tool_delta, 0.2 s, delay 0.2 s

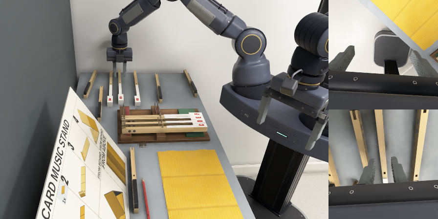R -159 620 1242, 0 100 0, 99 0 14, 30. L 303 387 545, 0 100 0, -68 0 73, 110. Base. Camera 1444, 4 54 84, 100 -7 0

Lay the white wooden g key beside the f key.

R500500523 L500500500 B500500500
